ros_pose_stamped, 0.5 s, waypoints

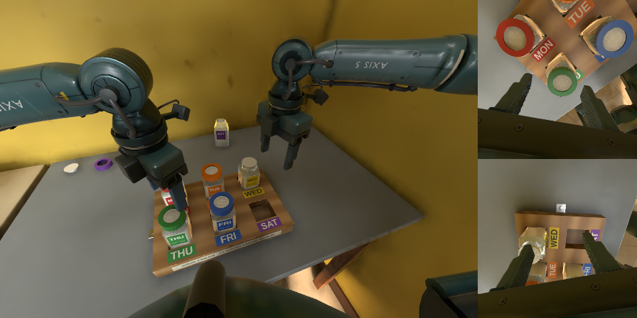R 429 -145 168, 0 0 -100, -89 -45 0, 70. L 346 97 168, 1 0 -100, -72 -69 0, 70. Base. Head -8 41. Camera 113 -11 444, 75 -10 -66, -13 -99 0
right_pose: {position: {x: 0.4287, y: -0.1447, z: 0.1678}, orientation: {x: 0.853, y: -0.522, z: 0.000, w: 0.002}}
right_gripper: {position: 0.0700}
left_pose: {position: {x: 0.3459, y: 0.0971, z: 0.1678}, orientation: {x: -0.920, y: 0.391, z: -0.002, w: 0.002}}
left_gripper: {position: 0.0702}
base: {forward: 0.0000, left: 0.0000, turn_left: 0.000}
head: {pan: -0.134, tilt: 0.717}

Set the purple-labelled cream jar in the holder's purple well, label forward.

right_pose: {position: {x: 0.4288, y: -0.1458, z: 0.1669}, orientation: {x: 0.851, y: -0.526, z: 0.000, w: 0.003}}
left_pose: {position: {x: 0.3461, y: 0.0959, z: 0.1684}, orientation: {x: -0.920, y: 0.391, z: -0.003, w: 0.002}}
base: {forward: 0.0050, left: 0.0006, turn_left: -0.295}
head: {pan: -0.129, tilt: 0.717}
